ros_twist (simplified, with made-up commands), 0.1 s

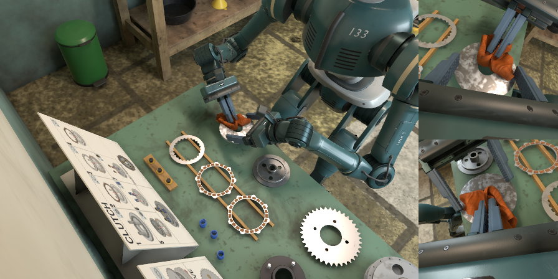R 398 -93 65, 16 79 -59, 98 -18 2, 4. L 399 -53 61, 18 -82 -54, -98 -21 0, 96. Base. Camera 886 377 889, -38 -45 -81, -77 64 0

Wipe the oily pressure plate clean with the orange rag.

right_twist: {linear: {x: -0.047, y: 0.116, z: -0.001}, angular: {x: 0.00, y: 0.00, z: 0.00}}
right_gripper: {position: 0.006}
left_twist: {linear: {x: 0.000, y: 0.000, z: 0.000}, angular: {x: 0.00, y: 0.00, z: 0.00}}
left_gripper: {position: 0.096}
cmd_vel: {linear: {x: 0.000, y: 0.000}, angular: {z: 0.00}}
